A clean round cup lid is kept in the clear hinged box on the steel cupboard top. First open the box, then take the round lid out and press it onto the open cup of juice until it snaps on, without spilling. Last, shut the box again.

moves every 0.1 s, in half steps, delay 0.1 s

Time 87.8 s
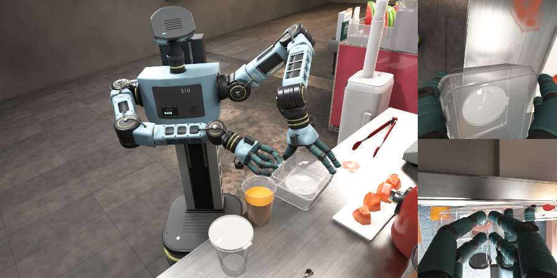C531 R532643431577531445558500582002t519491631i519509631m481509631r481491631e414625475 L556644430521595479572470438112t519578625i519436631m481436631r481579624e564573513

hold
hold
Rr500499500
hold
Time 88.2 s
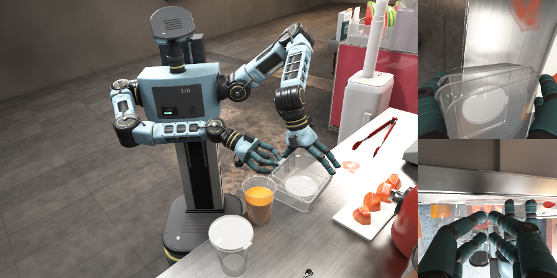C531 R532641431577531445558500582002t519491631i519509631m481509631r481491631e414624475 L556644429523595479571469437112t519579624i519435631m481435631r481579624e563572512

R500496500 L498514506
R500490500 L498512506
R499486497 L498508506
R499482497r500499501 L496506505
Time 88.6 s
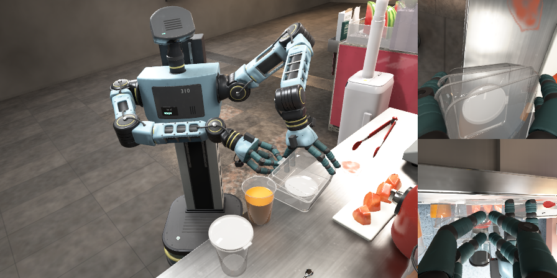C531 R532641431578531445558500582002t519491631i519509631m481509631r481491631e414624475 L556644429523595479572469437112t519579624i519435630m481435631r481579624e563572512

R499484497 L496504505
Rm500499500
hold
hold
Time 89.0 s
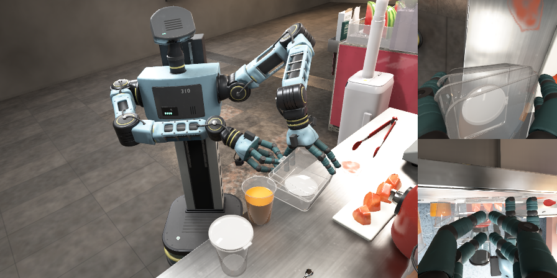C531 R532639431578531445558500582002t519491631i519509631m481510631r481492631e414623475 L556643429522596480572471437112t519578625i519435630m481435631r481579624e563572512

hold
Rr500498501 Lt500496502i500496499m500495498r500494504
Rm500498499 Lt500510493i500493497m500493497r500506496
Rr500497501 Lt500510493i500493497m500493497r500506496
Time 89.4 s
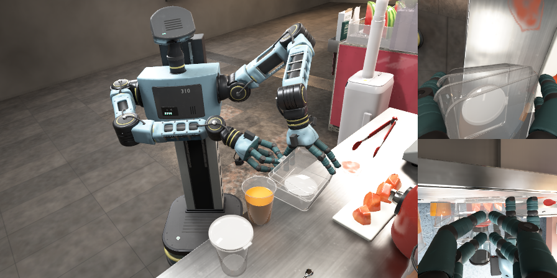C531 R532639431578531445558500582002t519491631i519509631m481510631r481492631e414623475 L556643429521596480572471437112t519579624i519433630m481433630r481580624e563572512

Lt500510493i500494497m500493497r500506496
Lt500506495i500494497r500506495
Rr500499500 Lt500505496i500497498m500499500r500506495
Rm500501500r500501499 Lt500504497i500501501m500503501r500505496
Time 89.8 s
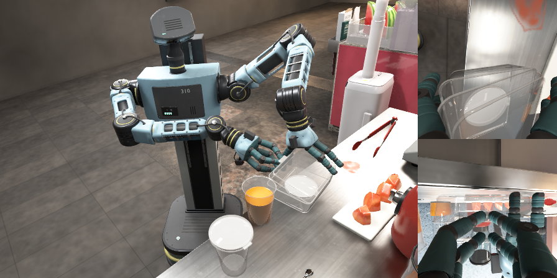C531 R532639430578531445558500582002t519491631i519509631m481508631r481489632e414623475 L556645430522596481572471437112t519590616i519425626m481426627r481588618e563572512

Li500503502
Lt500502498i500502502m500502501r500501499
Lt500501500i500502502m500501501
Lm500501501
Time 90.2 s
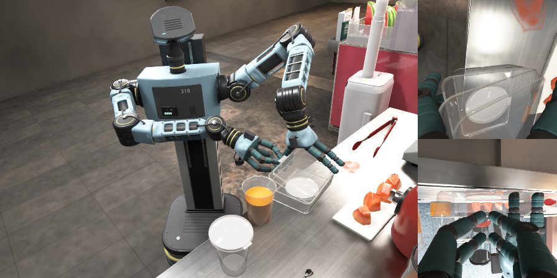C531 R532639430578531445558500582002t519491631i519509631m481509631r481490631e414623475 L556645430522596481572471437112t519594613i519427628m481428628r481592615e563572512

Lm500500501
hold
Lr500500501
R496504499503496505500 L497490503499500497500t500473518i500506503m500506503r500475516
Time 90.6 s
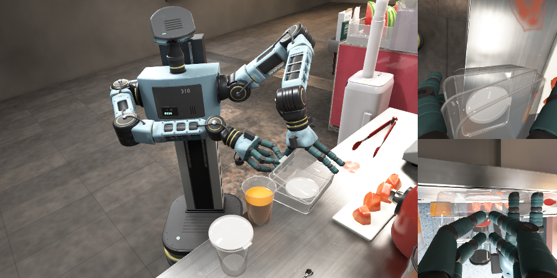C531 R532639430578531445558500582002t519491631i519509631m481509631r481491631e414623475 L556645430522596481572471437112t519594613i519428629m481428629r481591615e563572512

R495512490508486513500 L495476509494500494500i500506502m500506502
R494518481511478518500 L490462511487500487500t500477513i500505502
R497520478514476521500 L486458517483500482500t500483507i500504501r500482508e488478532
R499516479513480519500 L484454518477502474500t500488504i500503501m500502501r500488505e493484534
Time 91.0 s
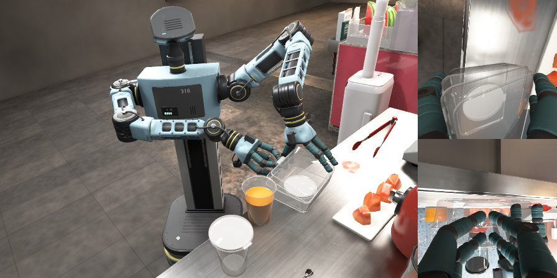C531 R532642429579539452552500586002t519491631i519509631m481509631r481491631e414619474 L555641431526594477570465438112t519570630i519433631m481433631r481571629e563571514

R504510482511486518500 L484452518473502468500t500497501i500501500r500496501e497490535
R504508489508490513500 L484452518469500465500t500502500r500501500e500492532
R504508495 L484452518468500464500e502496526
R503506499503496505500 L485456514466500464500r500502499e503500516
